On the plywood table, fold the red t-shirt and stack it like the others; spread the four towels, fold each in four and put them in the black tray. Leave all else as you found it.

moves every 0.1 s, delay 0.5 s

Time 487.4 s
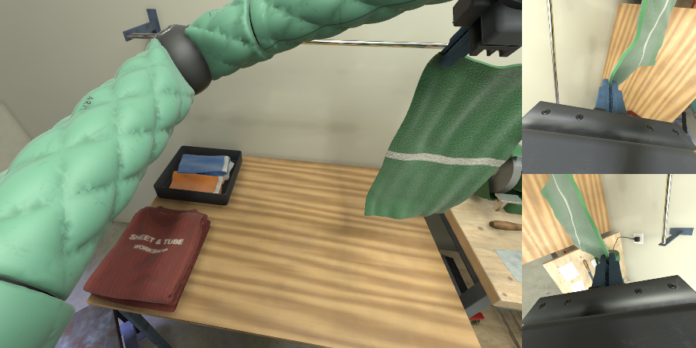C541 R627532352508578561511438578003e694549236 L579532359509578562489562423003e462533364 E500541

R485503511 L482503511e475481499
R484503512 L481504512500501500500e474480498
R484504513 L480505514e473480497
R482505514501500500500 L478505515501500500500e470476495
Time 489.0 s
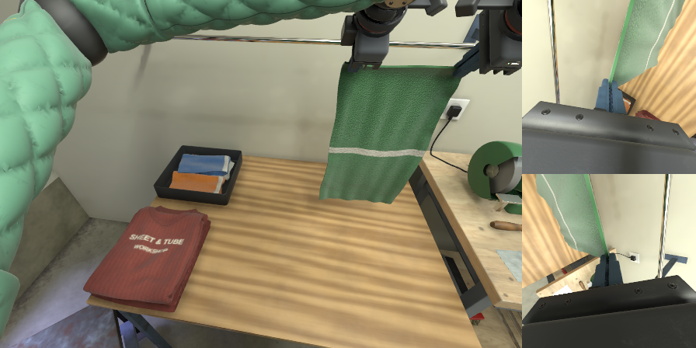C541 R597544379510575566511434574003e686549280 L546544387510575566489567426003e414522361 E500541

R469511525503500499500 L469511525503499500500e476527497
R471510524 L471511523e477524496
R472509523502500500500 L471510523502500500500
R471509522503500500500 L471509522502500500500
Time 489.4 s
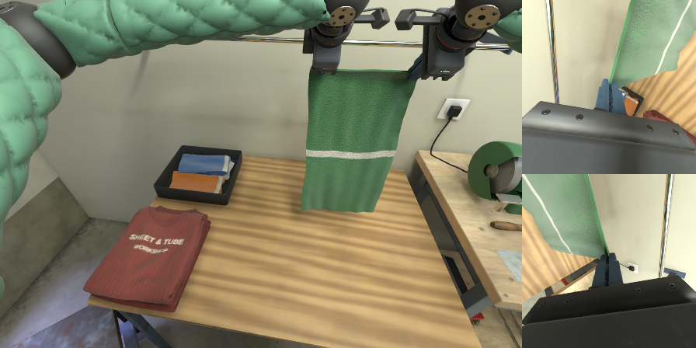C541 R582550392510573568511432572003e678550298 L532550399511573568489569428003e399528358 E500541

R472509522 L472509521503500500500
R472509522502500499500 L471510522
R473510521503500499500 L472510522502500499500
R475509520 L475509520502500499500
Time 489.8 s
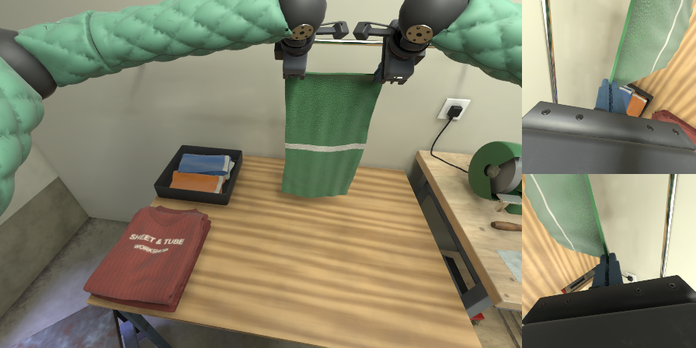C541 R570555403511571569510430570003e670552311 L519556410510571570489571430003e388536355 E500541

R478508518502500500500 L477508518503500500500
R482506514503500500500 L481505514
R485504511 L484504511502500500500
R487503510 L487504509e493507497
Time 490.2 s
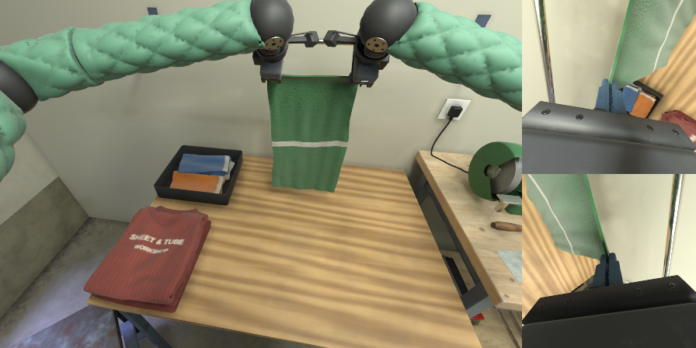C541 R557561414511569572510427568003e661555322 L506561422511569572490573432003e379541352 E500541

R488503509 L488504508e495507498
R489503507502500499500 L489503507501500500500e498506499
R490503506e489503509 L489503507e496507498
R492502506 L491502506501500499500e497508499
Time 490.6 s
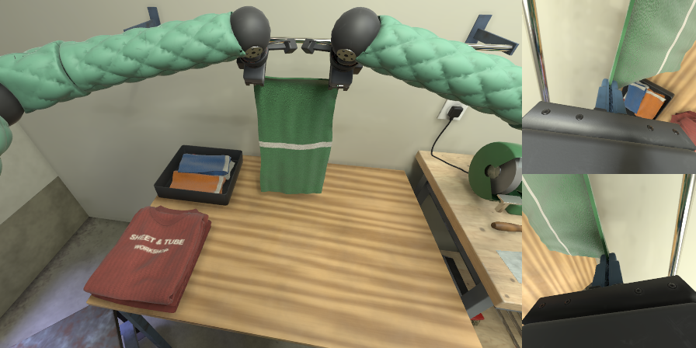C542 R550564420511567574510426566003e654557329 L499564428511567574490574434003e374545349 E500541

R493501505 L492501505e499507500
R495501502501500500500 L494501502501499500500
R497499500 L496500501
R499498500 L498499500501500500500
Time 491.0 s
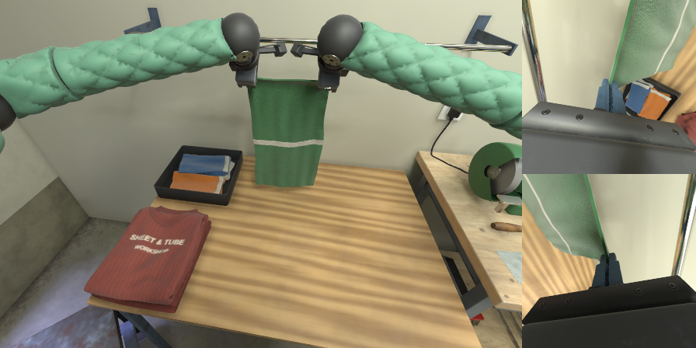C541 R545566425511566575509425565003e650558333 L495566432511566575490575435003e371545347 E500541

R499498499
hold
hold
hold
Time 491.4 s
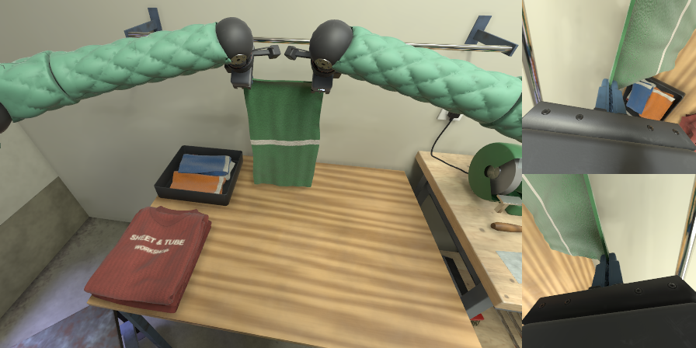C542 R543568427511565575509424564003e649558334 L492568435511565575490576436003e369547346 E500541

hold
hold
hold
R499507492499501500500 L498506492499500501500
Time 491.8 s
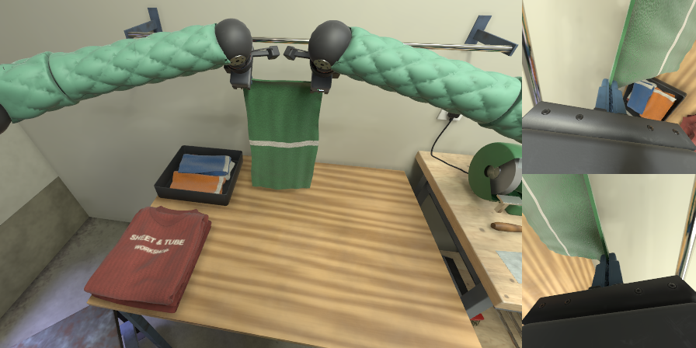C541 R542568427511565575509424564003e648558334 L492569435512565575490576436003e369547346 E500541

R498516485497501501500 L497515484497500501500
R497520481497500501500 L496520481496499501500
R497519480497500500500 L496519480496499501500
R497520478495500500500 L496520477496500501500
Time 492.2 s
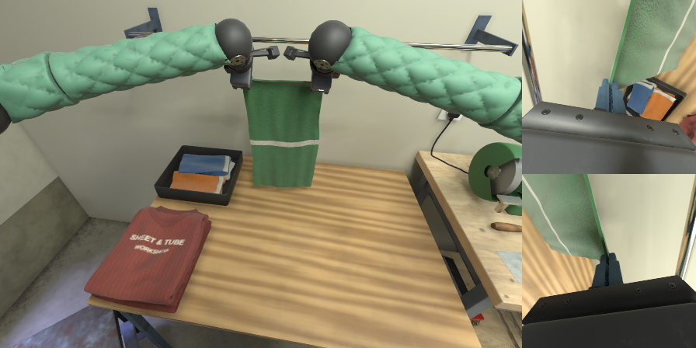C541 R542568427511565575509424564003e648558334 L492569435512565575490576436003e369547346 E500541

R496521476495500501500 L496521475495500500500e495509497
R496520474495500501500 L495521474495500500500
R496521472495501500500 L495520473495500501500
R495521470494501500500e501508499 L495521471494500501500
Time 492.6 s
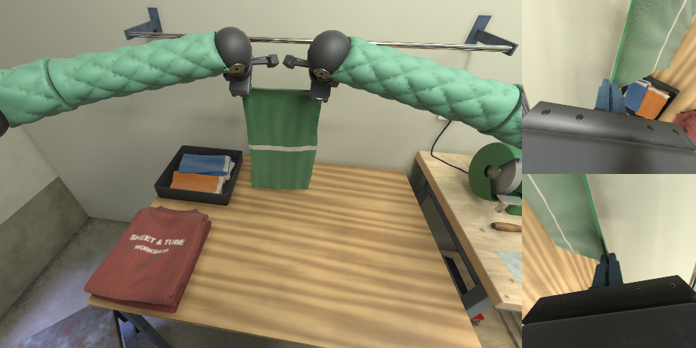C541 R541576420511568572510427568003e650562333 L491576428510569572490573432003e367550345 E500541

R495522470494500501500 L495522470494500501500
R496522470494500501500 L494523470494500501500
R496523470494500500500 L495523471495500501500
R496524471494500500500 L495524471495500501500
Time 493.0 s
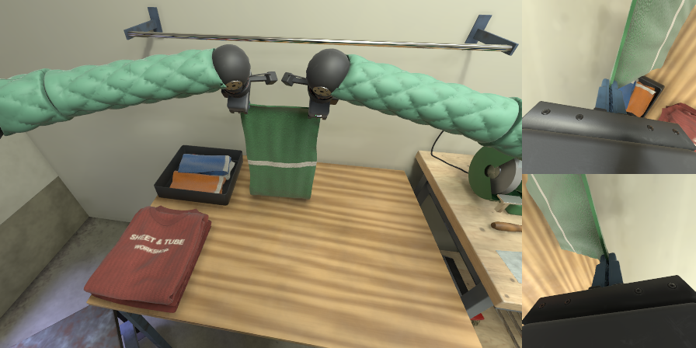C541 R540586410510574567511432573003e651566331 L489585417510574567489568427003e363553343 E500541

R496525472494500501500 L495525472494499501500
R496527471494500501500 L495527471493499501500e496510497
R496526472494500501500 L495527472493500502500
R495527471493500501500 L495527471494500502500
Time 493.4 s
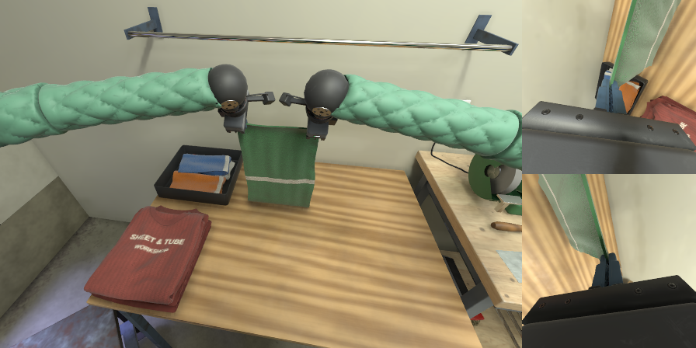C541 R538596397509579560512439578003e652570330 L487596405509579561488561422003e360558341 E500541

R495528471493500500500 L495529471494500501500
R495529470494500500500e499515497 L495529471493500501500
R495529471494500501500e500514496 L495529471493500501500
R496529471493501501500 L496529471494500501500
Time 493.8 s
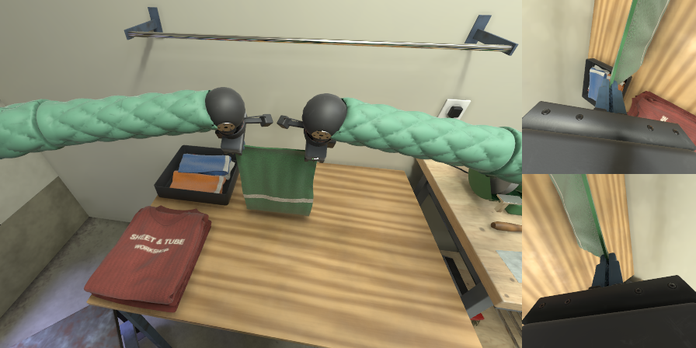C541 R536607386508584554513445583003e653576328 L485607393508584554488554417003e358562339 E500541

R496530470493500501500 L495530470494500501500
R496529471 L495529471496500501500
R495530470498500500500 L495530470
R495530470498500500500 L495531470498500501500
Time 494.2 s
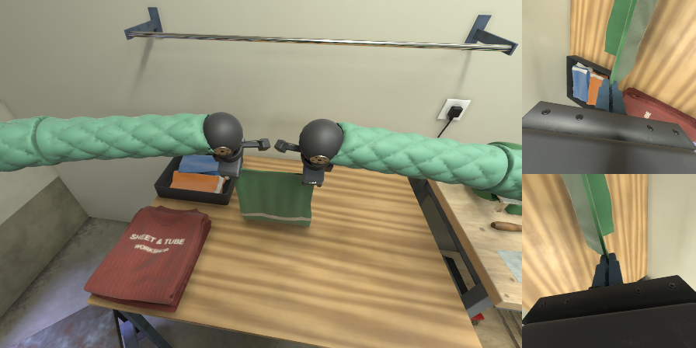C541 R534621374507588546513453587003e654582326 L484620381507589546487546412003e356568337 E500541

R496530471498500500500 L495530471e497517494
R496532470 L496531470498500500500e497518493
R496531470499500500500 L496531471e497519492
R496530471498500500500 L495531471
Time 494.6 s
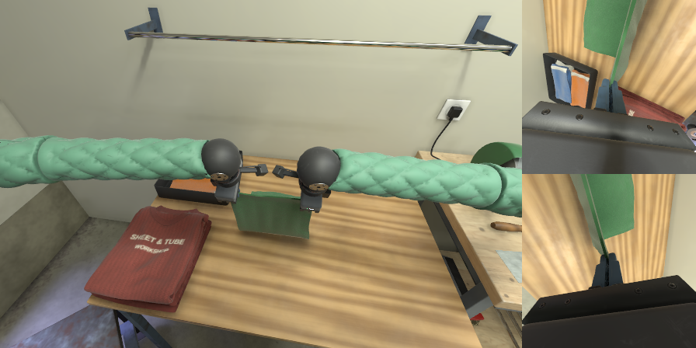C541 R533632363506591541514459590003e653591324 L482632370506591541486541410003e354576334 E500541

R496530471 L495530471
R496529471502500500500 L495529472501500500500
R496529471505500499500e494521494 L496528471504500500500
R496528471506500499500e492520495 L496529471506500500500
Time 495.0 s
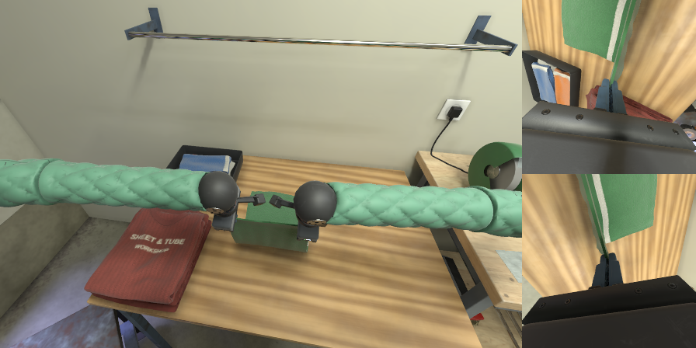C541 R531647349506592539514461591003e652599321 L480647357506592539486539409003e352583331 E500541

R496527472506500499500 L496528472506500499500
R496526473506500499500 L496526474506500499500
R497524475506500499500 L496524476507500499500e499520488
R497521478507500498500 L497521478507500499500
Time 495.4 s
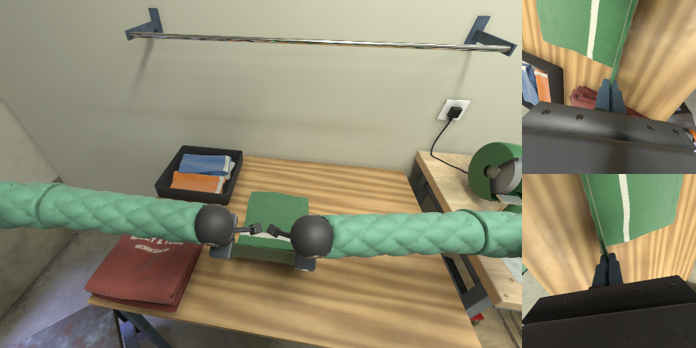C541 R529660337506591541514458590003e651609318 L478660345506591541486541410003e351593326 E500541

R497519480507500498500 L497518479507500499500
R498518481507500499500 L497517481508500500500
R498515483508500499500 L498515483508500499500
R498514484508500499500 L498514484508500499500
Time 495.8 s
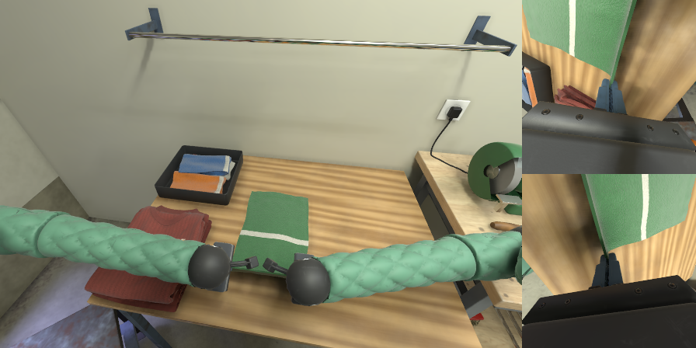C541 R527672326507587549513450586003e647619315 L477672334507587549487550414003e350604321 E500541

R499512486508500499500e491511498 L498512486508499499500
R500507491505500499500e495505500 L499507491
R500501497
hold
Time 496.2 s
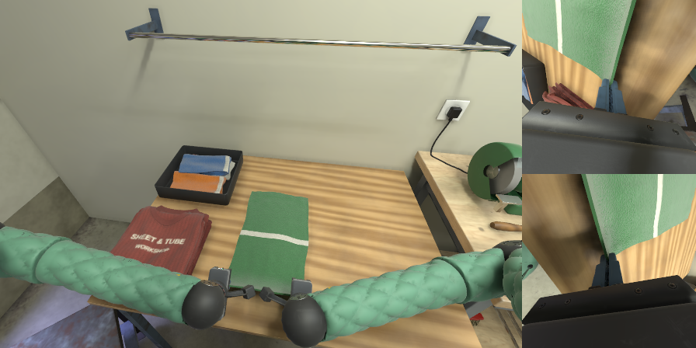C541 R527679320509582557512442581003e644627312 L476679327508582557488558419003e350612316 E500541

L500499500
hold
L500499499
R501502499 L500502499500501500500
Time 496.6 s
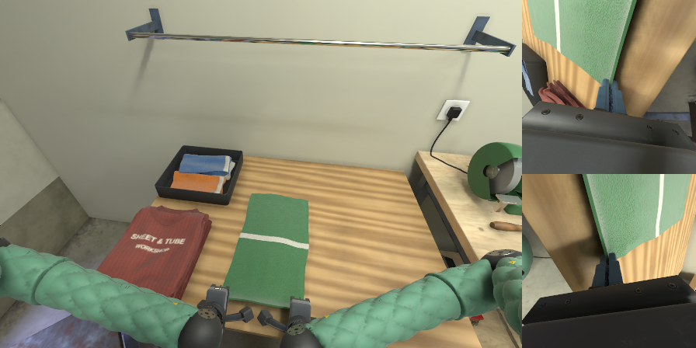C541 R526684315510576564511435576003e641631311 L475683323509576564489564424003e350617313 E500541

R501505499500500500510 L500505500501501500510e500497503
R501503499500500500506 L500503501501500500506e501497504
R501500500501500500511 L500499501500500500511e500497502
R501498500
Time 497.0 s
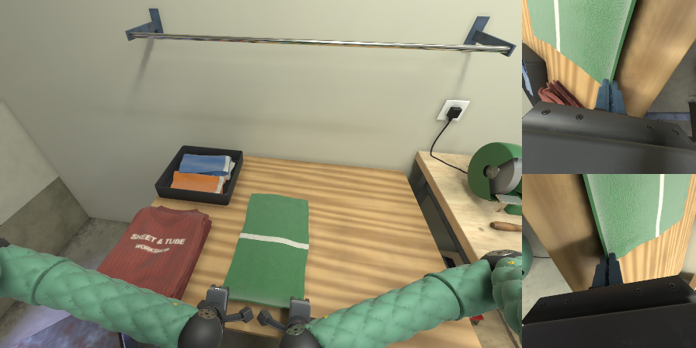C541 R526683315510577564511436576003e641631311 L475683323509577564489564424003e350617313 E500541

R500497499500500500508 L501497499500500500510
R499496494 L500496494
R498497489500500500503 L499496489
R498497486 L498497486
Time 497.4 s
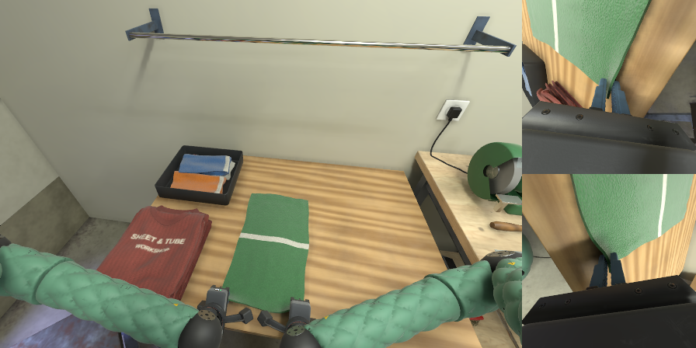C541 R526685315510576564512436576009e641631310 L475685323510576564488565424007e350616313 E500541

R498496486500500500503 L498496486500500500505
R500493492499500500500 L499493492499500500500
R501491499498500501503 L500491499498500501503
R501489504497500501500 L501489504497500501500
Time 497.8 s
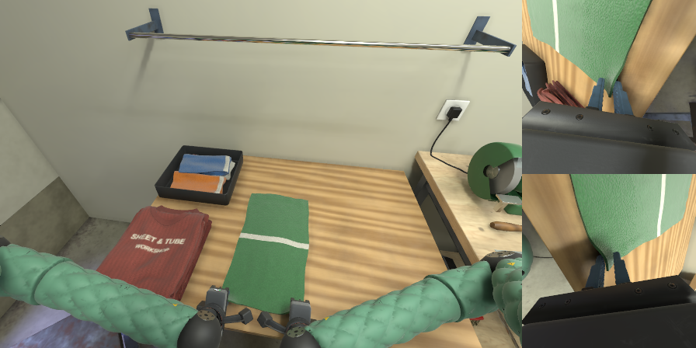C541 R526684313510576564511436576020e641632310 L475684321510576564488564424017e350617312 E500541

R501487508496500500503e505488508 L502487507496500501504
R503486513494500501500e509481509 L503487513493500501500
R504487519491500501504 L504487519491500501503
R506487527490500501500 L505487527491500501500e502475518
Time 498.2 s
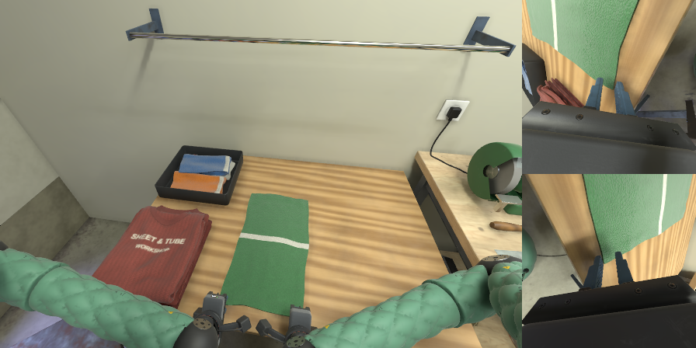C541 R525681311509578562512437577026e640633310 L474681319509578562488563423025e350617312 E500541

R508487533490500502503 L506487533491500502503e504473521
R509488537490500502500 L507487537490500502500e506474521
R509490537490500502503 L508489537489500501503e506477518
R508492534490500502500 L508491534489500501500e509479518
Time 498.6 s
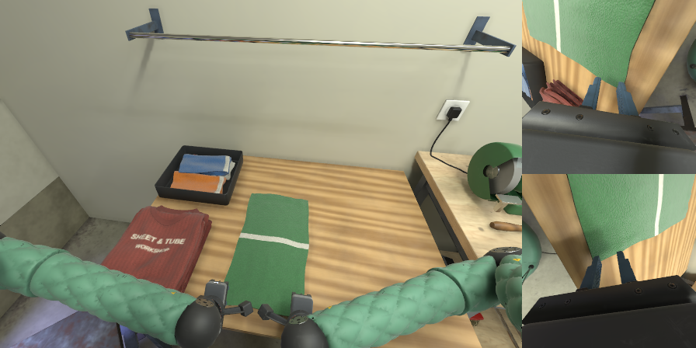C541 R526676318508584553512446583033e644627312 L475676325508584553487554417032e350611316 E500541

R508492531489500502500 L508492532489500502503
R509493531488500502500 L508494532488500502500
R509495531488500502505 L508495531488500502500
R508496530488500502500 L508495530488500501500
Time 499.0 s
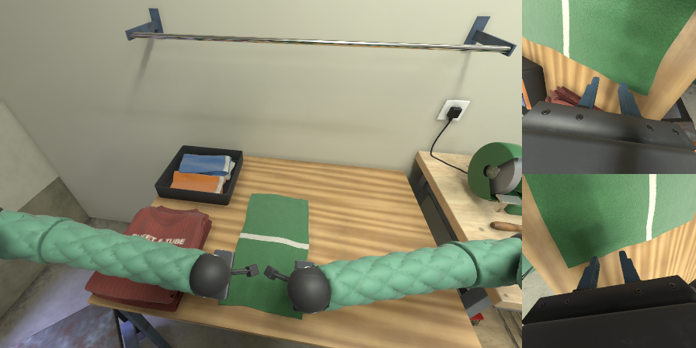C541 R530672333506592540514460591039e651615314 L478671341506592540486540409038e351600324 E500541

R507497529489500502500 L507497529488500501500
R506498529490500501500 L507499528490500502500
R507501528490500501500 L506501528491500502503
R506503527491500501500e495494509 L506503526491500501500
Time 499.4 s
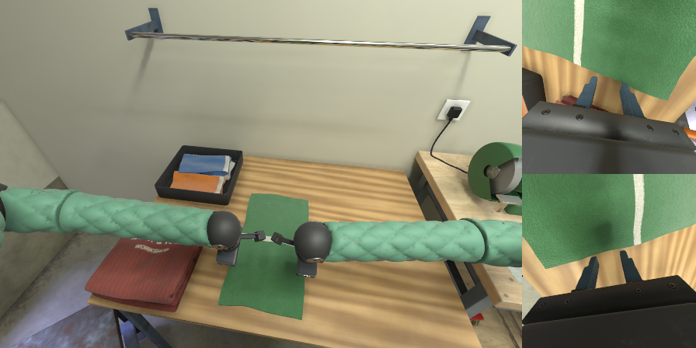C541 R533670346504597524515475596044e655606315 L481670353503597525485525404041e356593331 E500541

R505504523492500501500 L504504523492500501500
R502502514495500501500 L503502514495500501500
hold
L499498499
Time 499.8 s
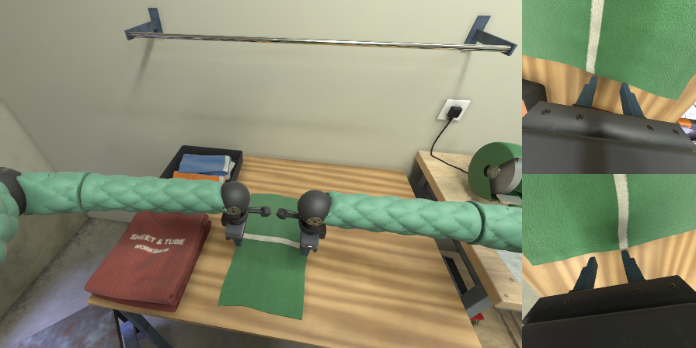C541 R536670358501600508515492599044e655602317 L485670366501600508485508401044e363591337 E500541

hold
hold
hold
hold
